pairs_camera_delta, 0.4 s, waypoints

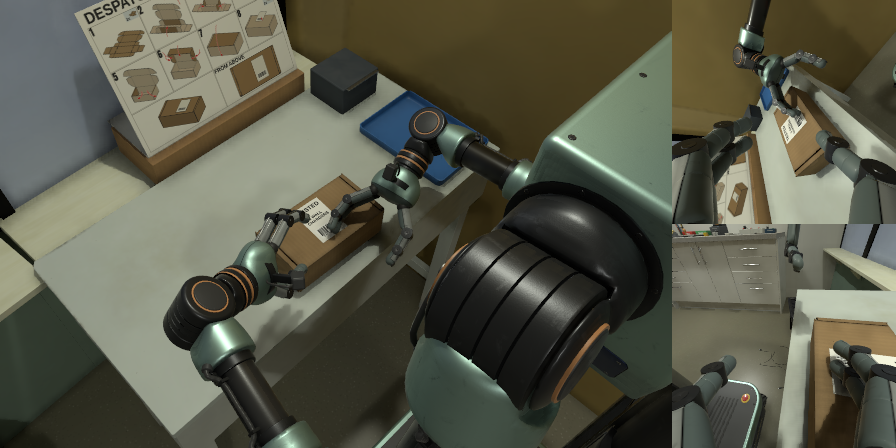R 49 29 1025, -53 84 -10, -82 -48 32, 104, tips 0 -61 145, 12 61 146, -12 59 147. L -59 33 895, 46 -33 83, 5 94 34, 69, tips 0 44 146, 12 -42 147, -12 -42 147. Base. Camera 926, 3 -60 -80

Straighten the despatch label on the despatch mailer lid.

R: position x=+9 y=-12 z=-6 rotation rx=-0.2 ry=+0.5 rz=-0.4 grip=+1 thumb thumb_x=+0 thumb_y=+0 thumb_z=+0 index index_x=+0 index_y=-1 index_z=+0 middle middle_x=+0 middle_y=+2 middle_z=+0 | L: position x=+1 y=+0 z=+1 grip=+1 thumb thumb_x=+0 thumb_y=+0 thumb_z=+0 index index_x=+0 index_y=+0 index_z=+0 middle middle_x=+0 middle_y=+0 middle_z=+0 | base forward=+0 left=+0 turn_left=+0.0
